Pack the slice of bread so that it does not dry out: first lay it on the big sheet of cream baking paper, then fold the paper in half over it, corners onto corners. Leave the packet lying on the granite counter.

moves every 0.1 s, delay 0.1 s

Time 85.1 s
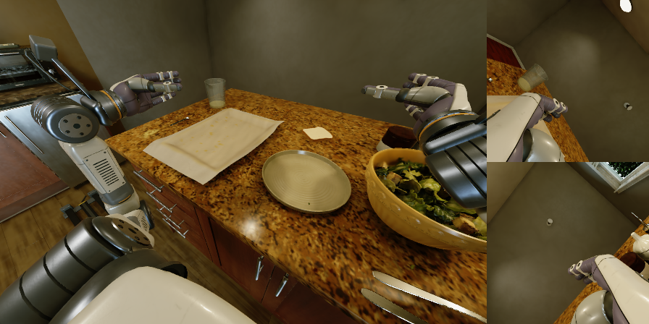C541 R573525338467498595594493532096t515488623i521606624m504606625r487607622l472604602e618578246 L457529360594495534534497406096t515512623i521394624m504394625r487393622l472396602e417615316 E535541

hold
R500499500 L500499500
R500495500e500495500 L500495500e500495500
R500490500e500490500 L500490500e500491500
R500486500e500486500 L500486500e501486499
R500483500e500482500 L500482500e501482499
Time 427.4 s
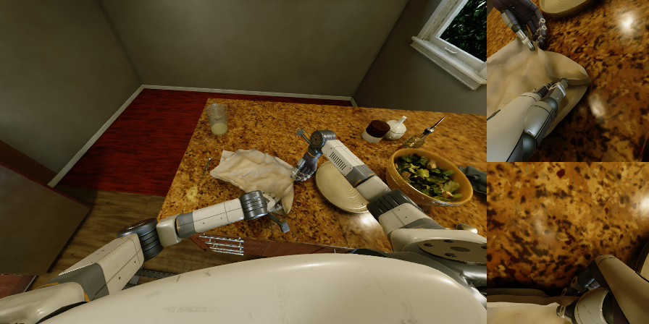C553 R559668356438563453552577536000t514540625i520550625m504546625r488547621l472549609e601609290 L519668307487598484440480423029t556396574i527356597m505348603r483357600l460377585e429623276 E491553

hold
Lr500497496
Lr499497495
L500501501r499496494
L500503501r499496494
R498503499500499500500 L500505501500500499500r499496493
R496497499502497498500 L500506501501500499500r500497494
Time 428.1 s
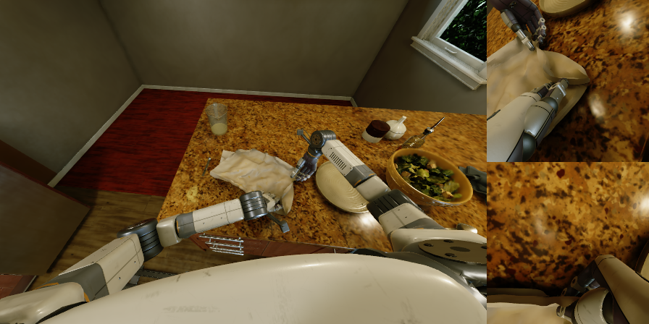C553 R559668356438563453552577536000t514540625i520550625m504546625r488547621l472549609e601609290 L519668307488598484439480423030t556396574i527356597m504346602r482356599l460377585e429623275 E491553

R494491499504496497500 Lr500496493
R494487499505496497500 L500503500r499495491
R495486499505496497500 Lr499494489
R494486499505495497500 Lm500502502r499494489
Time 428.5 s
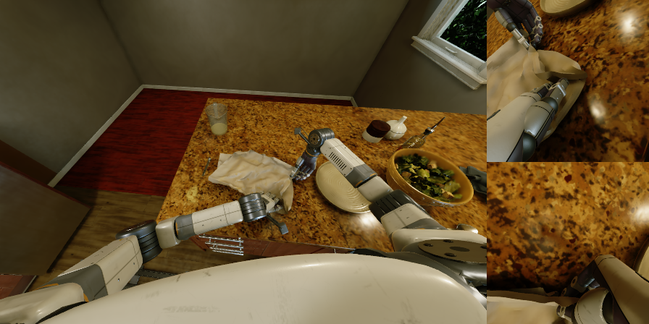C553 R557664355444569454553573544000t514540625i520550625m504548625r488547621l472549609e603608289 L519669307489598486439482423030t556396574i527357597m504345600r482353595l460377585e429624274 E491553

R494486499505494497500 L500501500r499495490
R494486500505494496500 Lm500502503r499498496
R494486499505494496500 Lm500502503r500502503
R493487499505494496500 Lr500504505
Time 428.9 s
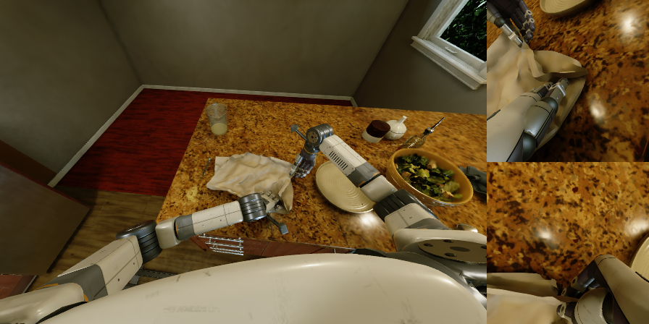C553 R555658355452575455553566553000t514540625i520550625m504548625r488547621l472549609e604607289 L519669307489598486439482423030t556396574i526357597m504345601r482350591l460377585e428624274 E491553

R495491498504495498500 Li501500499m500503503
R498496499502497499500 Lm500503503r500501501
hold
Li501499498r499499498
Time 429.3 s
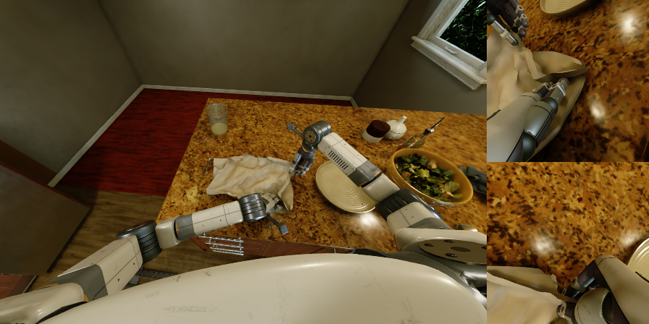C553 R554655354457579456552561560000t514540625i520550625m504548625r488547621l472549609e605606289 L519669307489598486439482423029t556396574i527358597m504346601r483355598l460377585e429624274 E491553

Lr499499498
Li500499499
Lr499499497
Lm501502503r499499497
Lr499497494
R500500500t503519493i500489496m500497498r499501500l500501500 Lr499496492
R499499499t502507497i501500499m500506500r499509501l499505500 L499502500r499495491
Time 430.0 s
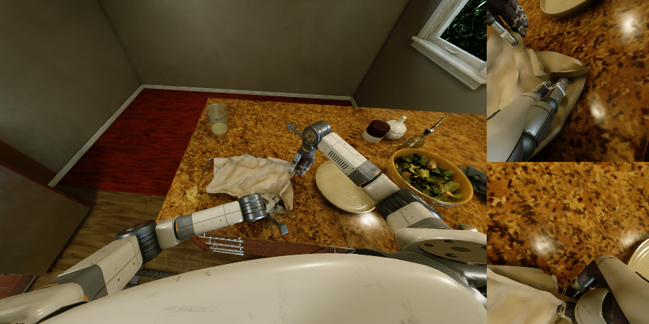C553 R554655354457579456552562559000t514540625i520550625m504548625r488547621l472549609e605606289 L519669307489598486439482423030t556396574i527357596m504347602r483355598l460377585e428624274 E491553

R498498499t501490499i501515501m500517501r499521502l497519501 Lr499495491
R498498499t501481499i500517500m500520501r499522500l500523500 Li501500500m500503502r500501501
R499498498t501479500i500522499m500514500r501515499 Li500500501r500502504
R499498498t500487500i500513499m500510500r501508499
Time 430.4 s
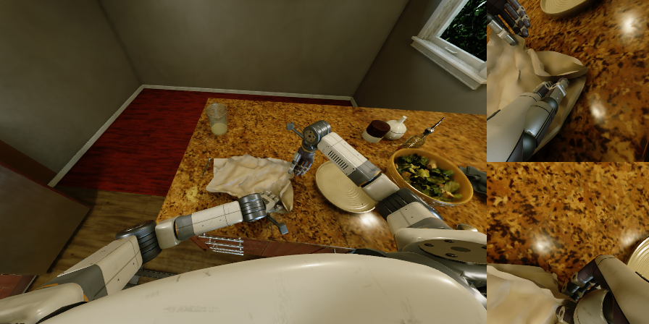C553 R553654354457579456552562559020t515529624i521563626m504566626r486568622l471569610e605606289 L519669307489598486439482423030t556396574i527356596m505347602r482352592l460377585e428624274 E491553

R498498498t500496500l501504499 Lr500502504
R498498498i500501500m500503500 Lr500502504
R498498499
Lm500503504
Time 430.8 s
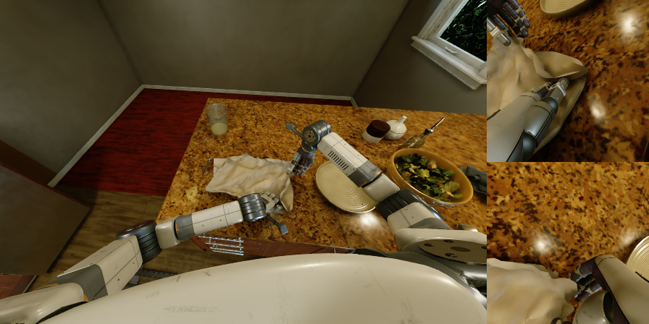C553 R552653353457579456552562559036t515521624i521573625m504572626r488573622l472575609e605606289 L519669307489598486439482423030t556396574i527356597m505347601r482354596l460377585e428624274 E491553

R501497502 Lr500500499
R505492505
R509486508 Lr500499498
R510484510 Lm500502503r500499498
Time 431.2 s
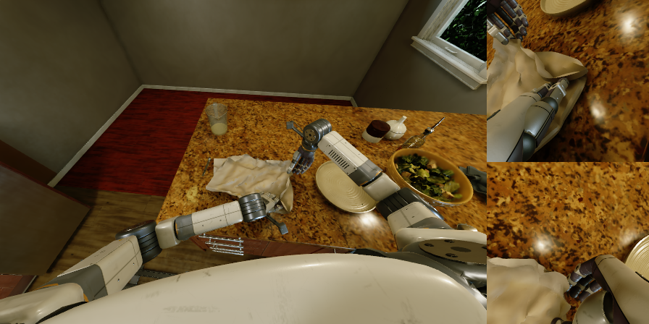C553 R553651354457579456552562559036t515521624i521573625m504572626r488573622l472575609e605605290 L519669307489598486439482423029t556396574i527356597m504347602r482356599l460377585e428624274 E491553

R508483510
R506482510501499500500 Lr500498496
R502480511504498499500 L499500500r500498495
R496477513507497498500 L498494499r499497494
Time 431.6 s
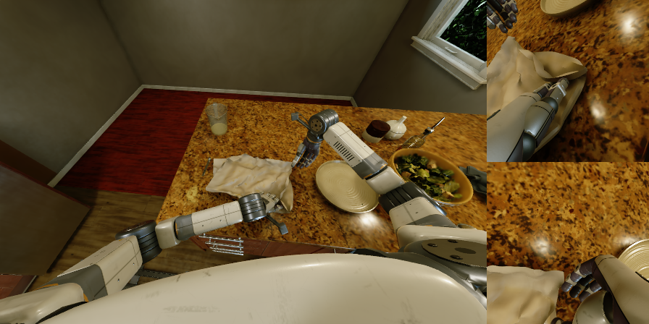C553 R557643358457579457551561561036t515521624i521573625m504572626r488573622l472575609e606602293 L519669307489598486439482423030t556396574i527356597m504347602r483356599l460377585e428624274 E491553

R491475514509495498500 L498487498500500500500r499497495
R487475513510494498500 L498484497m500500499r499500500
R486475512511494497500 L495482496501500499500m500498498r500502504
R487478511510494497500 L491478493502500498500m500498497r500502503
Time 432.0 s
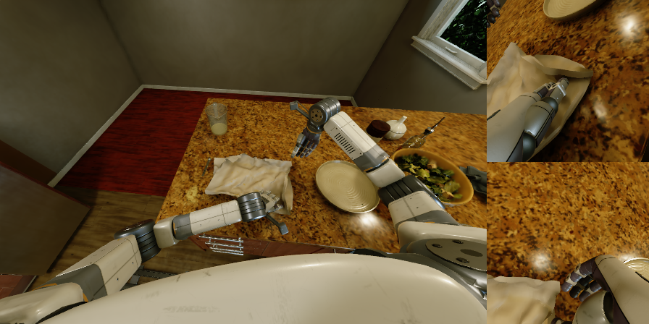C553 R553633364463586465548550572036t515521624i521573625m504572626r488573622l472575609e604599297 L518664306489599487439483423029t556396574i527356597m504349604r482354595l460377585e427623275 E491553

R490483509507495498500 L488473491503500497500e484495501
L486471490504500497500
L485472490504500497500m500501500
R500501500 L486474491503500498500m500501500
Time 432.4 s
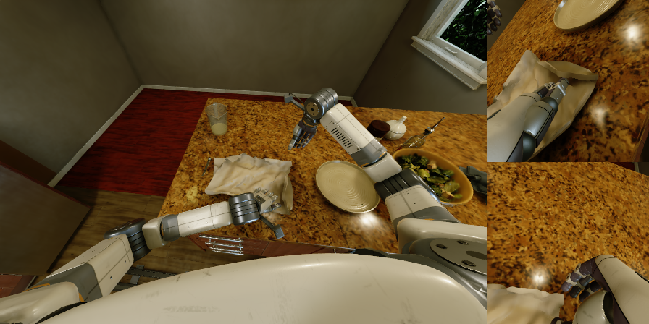C553 R550627367467590470545542578036t515521624i521573625m504572626r488573622l472575609e603598299 L513653302494599492439490422028t556396574i527356597m504350606r482355597l460377585e420621274 E491553

R500500500 L489480493502500498500m500497495
L495490496
hold
hold
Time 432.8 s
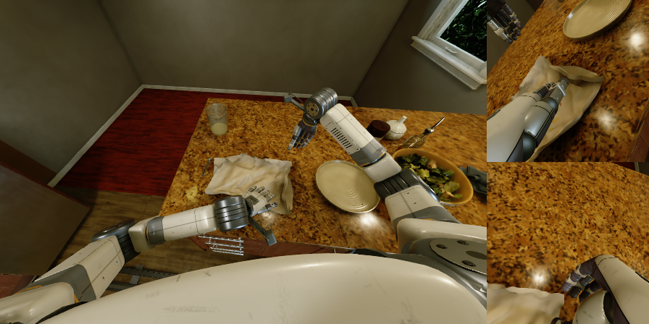C553 R550627367467590470545543578036t515521624i521573625m504572626r488573622l472575609e603598299 L509646300496600495438493421028t556396574i527356597m504350607r482355597l460377585e417621274 E491553

L500500500
hold
Lm500501500
L500499500m500497496
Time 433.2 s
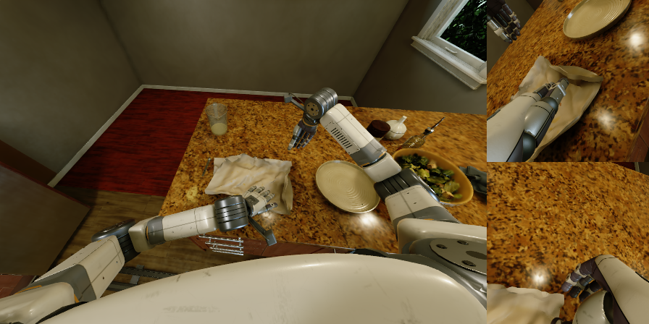C553 R550627367467590470545543578036t515521624i521573625m504572626r488573622l472575609e603598299 L509646300496600494438493422028t556396574i527356597m504351607r482355597l460377585e416621274 E491553

L500499500m500496495
hold
hold
R506508509495499502500t500498500i500502500m500502500r500502500l500502500 L506511499504499498500
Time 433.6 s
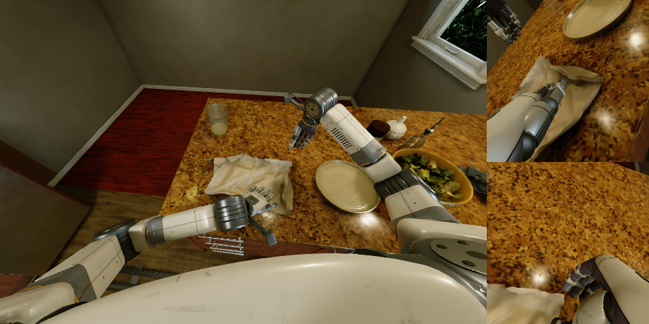C553 R550627367467590470545543578036t515521624i521573625m504572626r488573622l472575609e603598299 L509646300496600494438493422028t556396574i527356597m504350606r482355597l460377585e416621274 E491553

R511517518488498504500 L512522499509498496500
R515523525484498505500i500501500 L516529499511498495500m500501500
R515524526483498505500 L517531499512497494500m500497496
R514526523484498506500 L518533499513497493500m500496495e504513477
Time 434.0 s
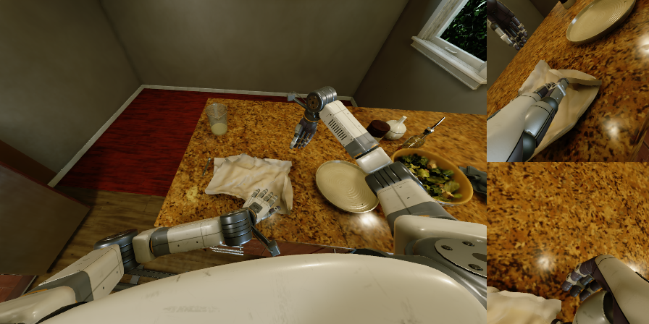C553 R555635376462579451540561568040t515519624i521574625m504574626r488575622l472577609e595596306 L515656300503600509441509420027t556396574i527356597m504352608r482355597l460377585e418626265 E491553

R511526517485498505500 L517532498513498493500e505512478
R507527508487497504500 L515528498511498494500e506510480
R503526502488497504500 L512526498508498494500
R502526498490498503500 L508523499505498495500
